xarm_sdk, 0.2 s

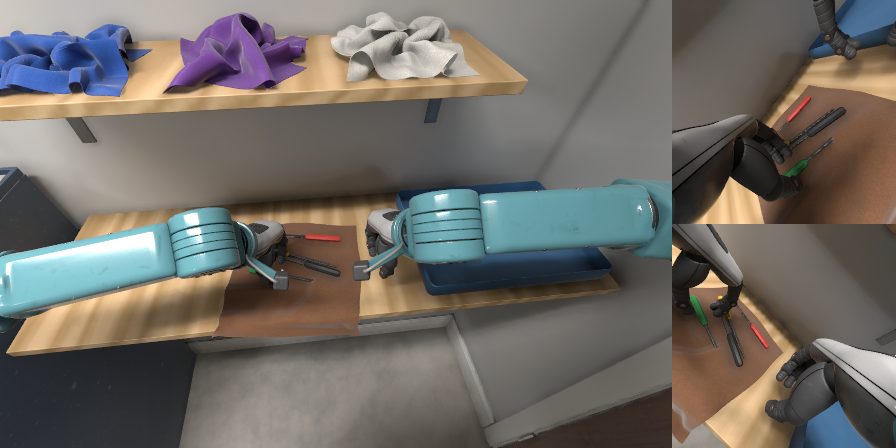R 459 -118 68, 0 0 -100, 100 8 0, 30, tips 15 24 124, 21 69 125, 4 70 125. L 493 67 28, 0 1 -100, -95 31 0, 29, tips 15 -24 124, 21 -69 125, 4 -69 125. Base. Camera 167 -9 490, 67 -8 -74, -12 -99 0
right.set_servo_cartesian([459.2, -118.3, 67.9, -180.0, 0.1, 94.6])
right.set_gripper_position(268)
right.move_thumb(15.1, 24.2, 124.2)
right.move_index(21.1, 69.4, 125.3)
right.move_middle(4.0, 69.7, 124.8)
left.set_servo_cartesian([493.3, 67.1, 28.2, -179.9, 0.4, -107.9])
left.set_gripper_position(259)
left.move_thumb(15.1, -24.5, 124.3)
left.move_index(21.5, -68.5, 125.4)
left.move_middle(4.0, -69.0, 124.9)
base.move(0.0, 0.0, 0.0)

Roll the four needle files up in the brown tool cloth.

right.set_servo_cartesian([459.2, -118.4, 67.7, -180.0, 0.1, 94.6])
right.set_gripper_position(266)
right.move_thumb(15.0, 24.5, 124.2)
right.move_index(21.1, 69.2, 125.3)
right.move_middle(4.0, 69.7, 124.9)
left.set_servo_cartesian([493.2, 66.0, 20.2, -179.8, 0.3, -107.8])
left.set_gripper_position(263)
left.move_thumb(14.8, -24.3, 124.4)
left.move_index(21.5, -68.5, 125.5)
base.move(-0.1, -0.2, 0.0)
